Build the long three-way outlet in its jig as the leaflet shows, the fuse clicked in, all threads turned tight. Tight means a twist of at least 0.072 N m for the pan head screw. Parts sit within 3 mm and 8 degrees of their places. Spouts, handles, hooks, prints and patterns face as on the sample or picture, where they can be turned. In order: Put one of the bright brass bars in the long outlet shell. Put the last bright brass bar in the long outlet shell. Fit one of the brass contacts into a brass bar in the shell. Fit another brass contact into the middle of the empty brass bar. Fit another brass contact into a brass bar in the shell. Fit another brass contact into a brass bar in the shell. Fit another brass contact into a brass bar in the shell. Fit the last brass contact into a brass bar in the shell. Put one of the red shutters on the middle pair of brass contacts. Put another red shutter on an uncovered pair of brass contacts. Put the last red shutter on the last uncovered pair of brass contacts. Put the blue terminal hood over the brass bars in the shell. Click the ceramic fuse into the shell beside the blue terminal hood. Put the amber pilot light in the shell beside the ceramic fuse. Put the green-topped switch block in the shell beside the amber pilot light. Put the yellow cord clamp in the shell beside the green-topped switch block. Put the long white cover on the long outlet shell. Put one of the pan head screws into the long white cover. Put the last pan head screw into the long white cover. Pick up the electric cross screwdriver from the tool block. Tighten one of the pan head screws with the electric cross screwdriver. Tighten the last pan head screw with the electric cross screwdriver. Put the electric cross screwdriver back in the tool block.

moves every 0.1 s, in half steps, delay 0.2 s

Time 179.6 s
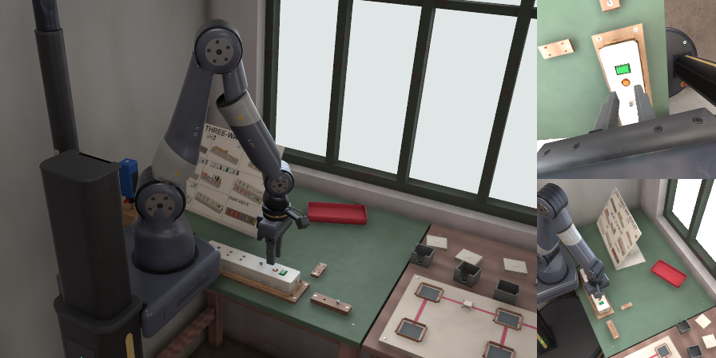C527 R513704532498600501460500408026e478568527

R590514448499468504500
R590516448499468504500
R586518450499472504500
R572524460501478503500
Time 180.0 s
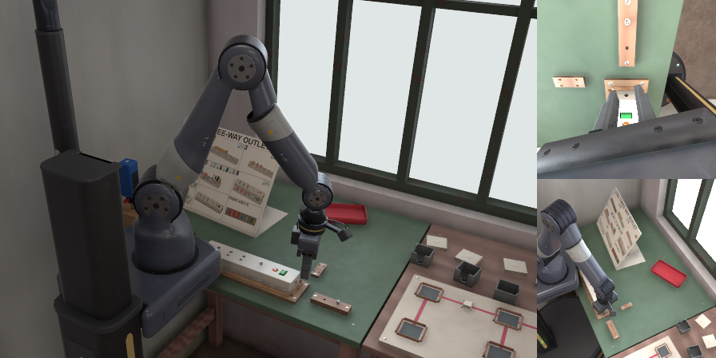C527 R533707521494600501483500402026e492575522

R555526470500486500500
R533522481500492500500
R512514494
R501506498
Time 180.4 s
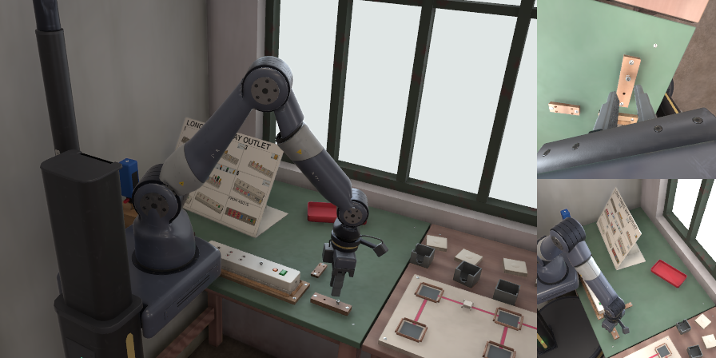C527 R549712511491600501500501400026e504585517

hold
hold
hold
hold
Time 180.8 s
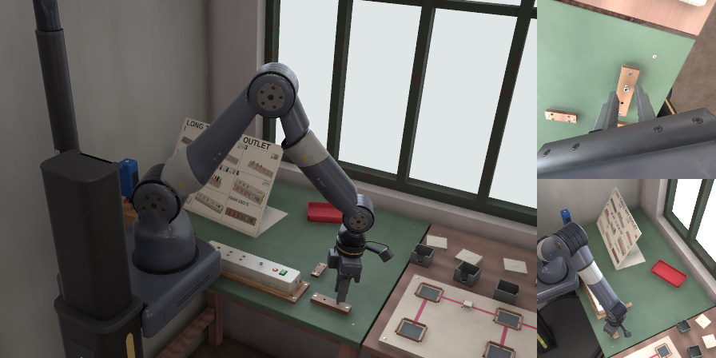C527 R551714510491600500501501400026e506587516

hold
R497498501
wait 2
R499500502
hold
R499504502
R497510501500498500492
R497514501
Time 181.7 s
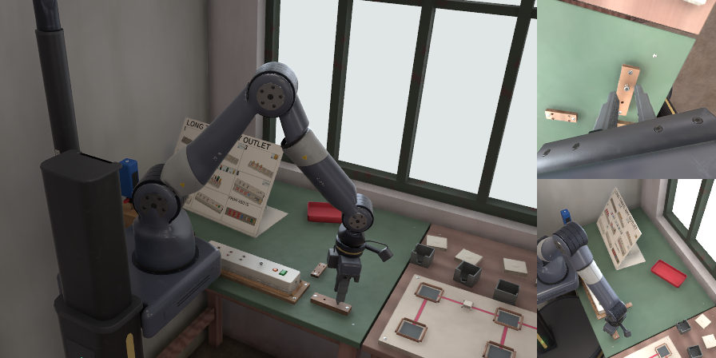C527 R551714511491600500501500400026e506586516

R497514501
R500512500
R500510500
R500508500
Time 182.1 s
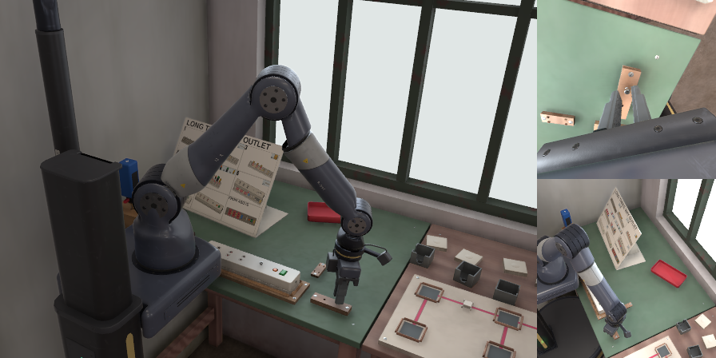C527 R550717511491600500502501400018e507588516

hold
hold
R497500501500500500489
hold
hold
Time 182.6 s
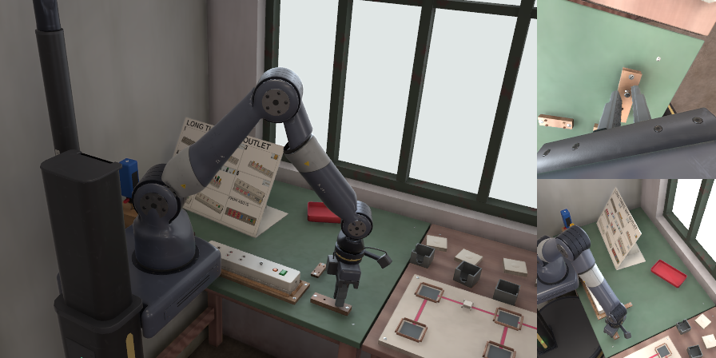C527 R550718511491600500502501400018e509589516

R500498500
hold
R500498500498500499497
hold
